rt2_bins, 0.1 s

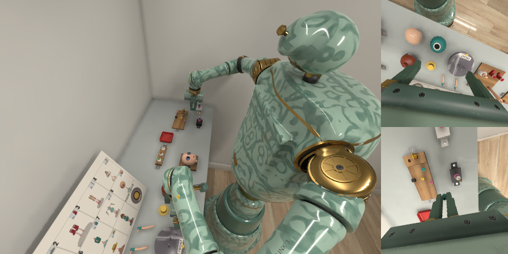R 316 -445 992, 1 0 -100, -99 14 -1, 11. L 371 178 1006, -1 0 -100, 0 100 0, 110. Base. Camera 359 430 1675, -3 -72 -70, -100 -1 5

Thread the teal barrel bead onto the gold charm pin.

0 118 126 128 128 128 128 255 128 128 128 128 128 128 0 128 128 128
